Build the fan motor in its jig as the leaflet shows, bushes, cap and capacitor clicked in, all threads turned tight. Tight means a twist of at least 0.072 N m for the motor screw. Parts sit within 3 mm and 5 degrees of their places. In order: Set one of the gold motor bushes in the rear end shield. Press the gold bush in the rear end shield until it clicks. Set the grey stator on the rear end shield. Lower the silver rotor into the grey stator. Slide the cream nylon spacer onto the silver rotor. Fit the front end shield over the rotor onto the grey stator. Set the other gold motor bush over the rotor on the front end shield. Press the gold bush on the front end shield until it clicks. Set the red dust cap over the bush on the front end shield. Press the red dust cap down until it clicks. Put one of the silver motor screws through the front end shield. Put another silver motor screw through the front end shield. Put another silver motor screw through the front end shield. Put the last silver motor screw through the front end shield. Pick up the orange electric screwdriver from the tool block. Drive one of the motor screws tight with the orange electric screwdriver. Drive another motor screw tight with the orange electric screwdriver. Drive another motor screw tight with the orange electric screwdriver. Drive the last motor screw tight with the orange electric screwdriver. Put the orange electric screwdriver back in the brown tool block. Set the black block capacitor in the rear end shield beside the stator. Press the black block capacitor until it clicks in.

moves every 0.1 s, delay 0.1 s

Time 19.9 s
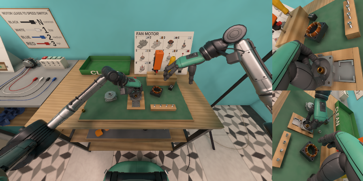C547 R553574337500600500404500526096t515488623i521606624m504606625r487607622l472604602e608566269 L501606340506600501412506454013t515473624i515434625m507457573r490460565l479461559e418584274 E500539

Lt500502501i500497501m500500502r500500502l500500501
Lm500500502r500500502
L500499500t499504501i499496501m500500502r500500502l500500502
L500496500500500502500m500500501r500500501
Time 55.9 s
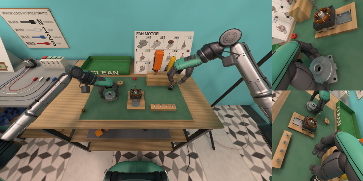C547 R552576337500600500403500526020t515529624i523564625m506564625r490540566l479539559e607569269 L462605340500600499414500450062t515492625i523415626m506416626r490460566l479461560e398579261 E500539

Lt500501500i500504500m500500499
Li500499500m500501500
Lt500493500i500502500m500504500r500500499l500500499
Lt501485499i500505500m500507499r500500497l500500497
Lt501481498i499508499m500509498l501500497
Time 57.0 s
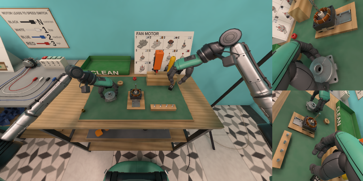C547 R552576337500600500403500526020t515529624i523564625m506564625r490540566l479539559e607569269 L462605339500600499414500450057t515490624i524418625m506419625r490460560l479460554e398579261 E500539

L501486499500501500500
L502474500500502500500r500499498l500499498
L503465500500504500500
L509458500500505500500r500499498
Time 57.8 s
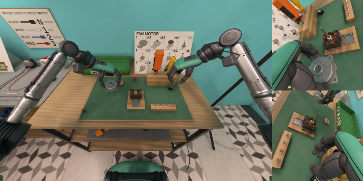C547 R552576337500600500403500526020t515529624i523564625m506564625r490540566l479539559e607569269 L470581339500600500408500460057t515490624i524418625m506419625r490458556l478459551e402573272 E500539

L550475499500507500500
L551485499500508500500
L550494499500508500500
L542502500500506500500
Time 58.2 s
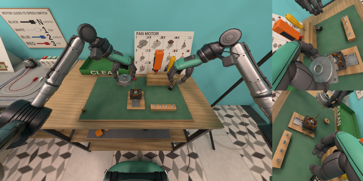C547 R552576337500600500403500526020t515529624i523564625m506564625r490540566l479539559e607569269 L490572339499600499404499470057t515490624i524418625m506419625r490458556l478458551e415569285 E500539

L529510500500504499500
L514511500
L504507499
L500501499501500500500
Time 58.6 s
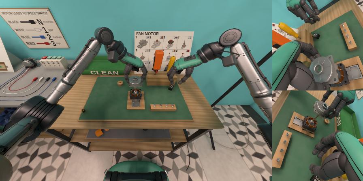C547 R552576337500600500403500526020t515529624i523564625m506564625r490540566l479539559e606569269 L500575339500600499403499475057t515490624i524418625m506419625r490458556l478458551e423569289 E500539

hold
L500499500
L500500500
L501503501
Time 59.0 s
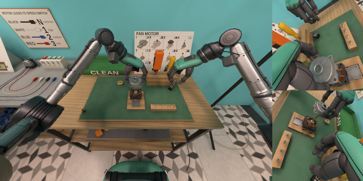C547 R552576337500600500403500526020t515529624i523564625m506564625r490540566l479539559e607569269 L500575339500600500403499475057t515490624i524418625m506419625r490458556l478458551e423569289 E500539

L501507501
L501511502499500499500
L501513501
L501519501
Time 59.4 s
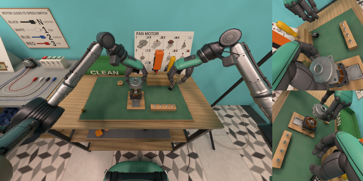C547 R552576337500600500403500526020t515529624i523564625m506564625r490540566l479539559e607569269 L501579340500600499403500475057t515490624i524418625m506419625r490458556l478458551e423570288 E500539

L500525500
L499529499
L499528500
L500523500
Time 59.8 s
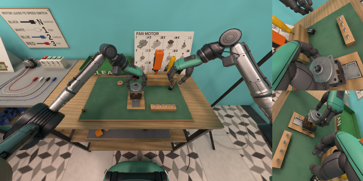C547 R552576337500600500403500526020t515529624i523564625m506564625r490540566l479539559e607569269 L501587340500600499403500475057t515490624i524418625m506419625r490458556l478458551e422574285 E500539

L500518500
L500511500
L500508500t501486499i500507500m500508499r500499500
L500504500t500495500i500502500m500503500
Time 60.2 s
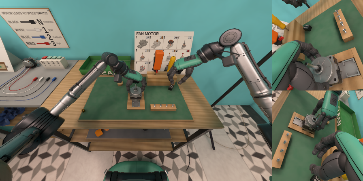C547 R552576337500600500403500526020t515529624i523564625m506564625r490540566l479539559e607569269 L501596340500600499403500475057t515490624i524418625m506419625r490458556l478458551e422577282 E500539

Lt500501500i500499500m500499500r500501500
Lt500501500i500499500m500499500r500501500
Lt500502500i500498500m500498500
Lt500502500i500498500m500498500
Lt500505500i500494500m500493500r500500501l500501501
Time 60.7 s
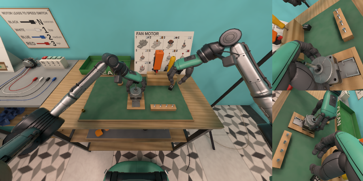C547 R552576337500600500403500526020t515529624i523564625m506564625r490540566l479539559e607569269 L501597340500600499403500475061t515493624i524416625m506417626r490458556l478458551e422577282 E500539

Lt500504500m500493500r500502503
Lr500501506l501502505
Lr500501504l501501504
Lr500500503l501502504
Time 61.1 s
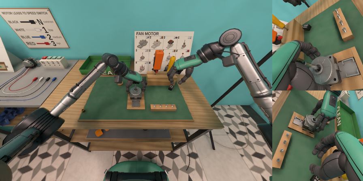C547 R552576337500600500403500526020t515529624i523564625m506564625r490540566l479539559e607569269 L501597340500600499403500475072t515497624i524410625m506410626r490460561l478460554e422577282 E500539

Lr500500502l500500504
Lr500500502l500500504
Lr500500502l500500502
Lr500500502l501500501
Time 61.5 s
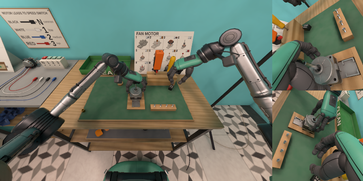C547 R552576337500600500403500526020t515529624i523564625m506564625r490540566l479539559e607569269 L501597340500600499403500475072t515497624i524410625m506410626r490460564l478461559e422577282 E500539

Lr500500502
L500493499
L500481499
L500468500
L500460500
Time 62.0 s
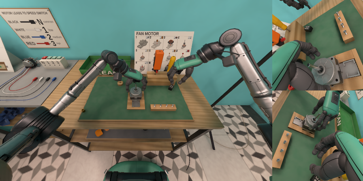C547 R552576337500600500403500526020t515529624i523564625m506564625r490540566l479539559e607569269 L501594340501600499403500475072t515497624i524410625m506410626r490460566l479461559e422576283 E500539

L500461500
L500468499
L500480500
L500490500
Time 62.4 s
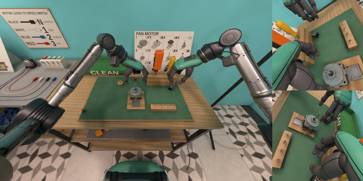C547 R552576337500600500403500526020t515529624i523564625m506564625r490540566l479539559e607569269 L501578340500600499403500475072t515497624i524410625m506410626r490460566l479461559e423571288 E500539

hold
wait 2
Li499499500m500501500
Lt500503500i497495500m499513497
Lt500509500i495489500m499534482
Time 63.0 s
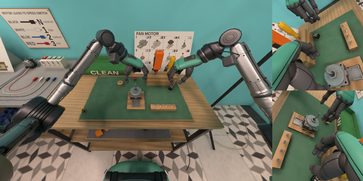C547 R552576337500600500403500526020t515529624i523564625m506564625r490540566l479539559e607569269 L501576340501600499403500475072t515497624i523410626m506411625r490460566l479461559e424570288 E500539

Lt500513499i493487499m500540463
Lt500511499i494491498m501530459
Lm501513472
Li499498499
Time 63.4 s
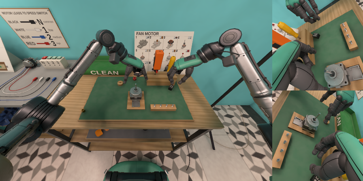C547 R552576337500600500403500526020t515529624i523564625m506564625r490540566l479539559e607569269 L501577340501600499403500475071t515510624i516396624m506453590r490460566l479461559e424570288 E500539

Lm500501494
Lm500500496
Lt500494501i500502500
L493499497499498500500t500488502i500507501
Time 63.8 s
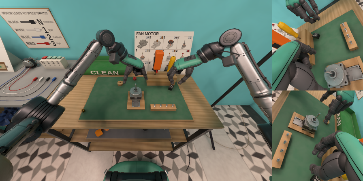C547 R552576337500600500403500526020t515529624i523564625m506564625r490540566l479539559e607569269 L501577340501600499403500475070t515512623i515397625m506457576r490460566l479461559e424570288 E500539

L485498495498496499500t500484501i500511500
L476497492497494498500t500487500
L470496490497493497500t500490499i500504498
L466497489496492497500t500489500i500506499
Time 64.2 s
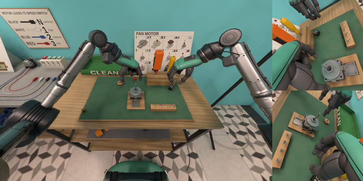C547 R552576337500600500403500526020t515529624i523564625m506564625r490540566l479539559e607569269 L494576338502600496405501469046t515494624i515410626m506457575r490460566l479461559e419571286 E500539

L463498488495492497500t500487500i500511500
L462500488495491497500t500489500i500513500
L462501488495491497500t500491500i500512500
L462503488495491497500t500501500i500505500
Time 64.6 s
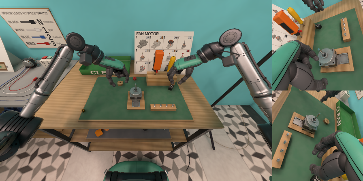C547 R552576337500600500403500526020t515529624i523564625m506564625r490540566l479539559e607569269 L479575333508599491409503458026t515481624i515423625m506457575r490460566l479461559e408573278 E500539

L462505487494491497500t501493499i501509499m500500499r500500499l500500499
L462507488494491497500t500501500i499501500m500499500r500500501l500500501
L463509488495491497500t500497500i499504500r500500501l500500501
L463511488495491497500t500491498i500509498m500500499r500499500l500500499
